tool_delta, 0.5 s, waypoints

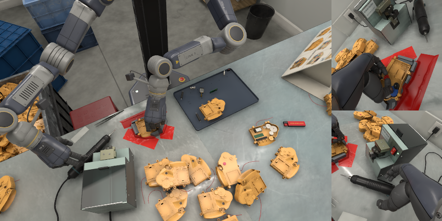R -338 656 235, 12 95 28, 73 10 -68, 60, tips 15 10 124, 23 84 125, 6 85 125, -10 40 66, -21 39 60. L -84 711 364, -5 100 1, 15 0 99, 3, tips 18 -33 107, 19 -58 108, 7 -44 66, -10 -41 59, -22 -41 54. Base. Camera 738, -4 86 51, 100 4 0

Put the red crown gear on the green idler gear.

R500500500500500500501t500500500i500501500m500500500r500500500l500500500 L500499507500500500497t500496498i501503499m500500500r500500500l501501501
